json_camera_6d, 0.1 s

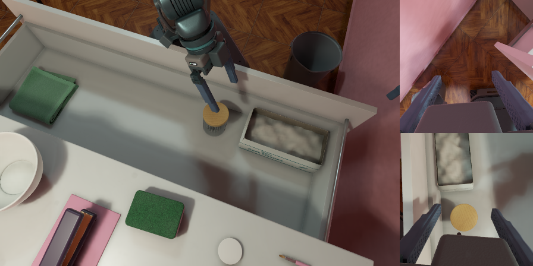R 56 -94 564, 37 54 76, -51 80 -31, 80. L 509 -110 594, 0 36 93, -91 38 -15, 80. Camera 707, 0 -37 -93
{"right": {"position": [0.056, -0.094, 0.564], "rotation": [0.774, 0.272, -0.572, -0.513, 0.799, -0.314], "gripper": 0.080}, "left": {"position": [0.509, -0.110, 0.594], "rotation": [0.407, 0.851, -0.333, -0.913, 0.380, -0.146], "gripper": 0.080}}

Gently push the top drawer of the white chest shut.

{"right": {"position": [0.066, -0.105, 0.570], "rotation": [0.757, 0.312, -0.575, -0.557, 0.767, -0.317], "gripper": 0.040}, "left": {"position": [0.509, -0.110, 0.594], "rotation": [0.407, 0.850, -0.334, -0.913, 0.380, -0.146], "gripper": 0.080}}
